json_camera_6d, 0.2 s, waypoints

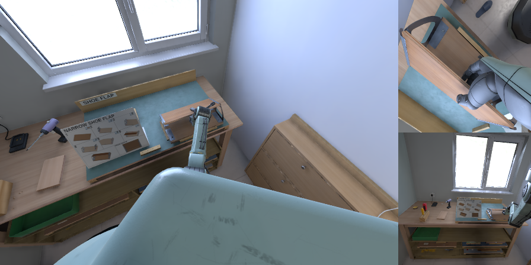R -44 -135 1020, -46 -52 72, 21 73 65, 38, tips 20 31 148, 31 90 150, 8 86 149, -13 49 75. Base. Head -75 55. Camera 934, 0 -58 -82
{"arm": {"position": [-0.044, -0.135, 1.020], "rotation": [0.864, -0.452, 0.221, 0.211, 0.726, 0.655], "gripper": 0.038, "thumb": [0.020, 0.031, 0.148], "index": [0.031, 0.090, 0.150], "middle": [0.008, 0.086, 0.149], "ring": [-0.013, 0.049, 0.075]}, "base": [0.000, 0.000, 0.000], "head": [-1.313, 0.954]}

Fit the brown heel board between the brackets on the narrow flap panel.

{"arm": {"position": [-0.044, -0.135, 1.020], "rotation": [0.864, -0.452, 0.222, 0.211, 0.726, 0.655], "gripper": 0.039, "thumb": [0.020, 0.029, 0.148], "index": [0.031, 0.088, 0.150], "middle": [0.008, 0.084, 0.150], "ring": [-0.013, 0.048, 0.079]}, "base": [0.000, 0.000, 0.000], "head": [-1.312, 0.954]}
